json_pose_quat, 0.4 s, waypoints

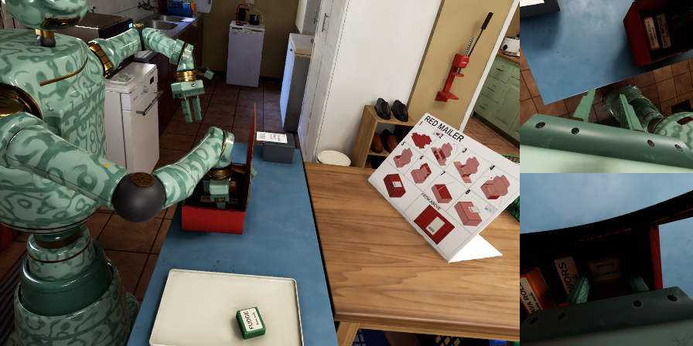R 506 -69 26, 14 -1 -99, 0 -100 1, 54. L 373 272 158, 24 -25 -94, -51 -85 10, 40. Base. Camera 522 -878 628, 8 86 -50, 99 -2 12
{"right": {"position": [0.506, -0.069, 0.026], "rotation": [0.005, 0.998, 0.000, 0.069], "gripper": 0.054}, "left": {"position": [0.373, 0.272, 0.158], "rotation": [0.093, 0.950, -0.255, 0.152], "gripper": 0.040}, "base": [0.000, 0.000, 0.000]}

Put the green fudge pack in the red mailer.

{"right": {"position": [0.506, -0.070, 0.020], "rotation": [0.006, 0.997, 0.000, 0.071], "gripper": 0.069}}
